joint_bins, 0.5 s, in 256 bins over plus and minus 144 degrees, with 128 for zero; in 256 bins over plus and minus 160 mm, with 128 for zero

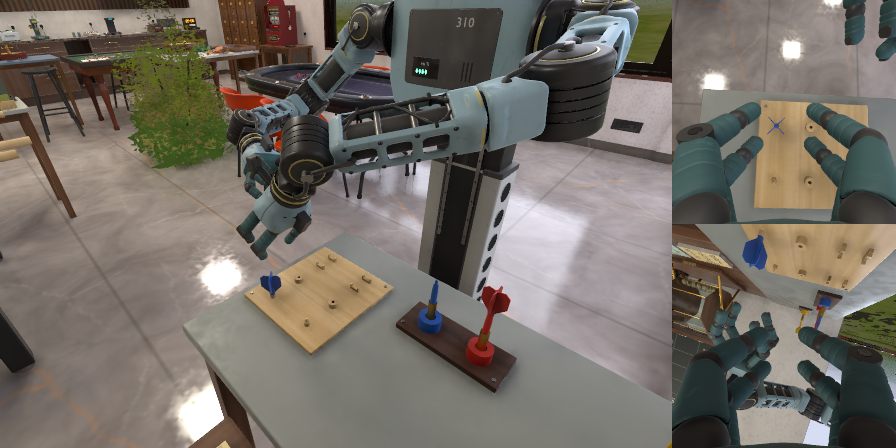R joints 8 46 -18 104 -73 57 2, 470 -130 166, 25 90 -36, -94 14 -30, 25, tips 19 -21 131, 19 21 131, -19 21 131, -19 -21 131. L joints 82 15 -97 63 113 -56 41, 558 -41 145, -1 -54 -84, -100 -4 4, 40, tips 19 28 131, 19 -28 131, -19 -28 131, -19 28 131. Torso joints 747. Base. Camera 828 403 487, -59 -61 -53, -71 70 -2

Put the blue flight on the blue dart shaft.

128 128 128 128 128 128 128 57 128 128 128 128 128 128 128 128 128 128 128 128 125 125 129 122 128 129 124 90 128 128 128 128 128 128 128 128 128 128 128 128 128 128 128 128
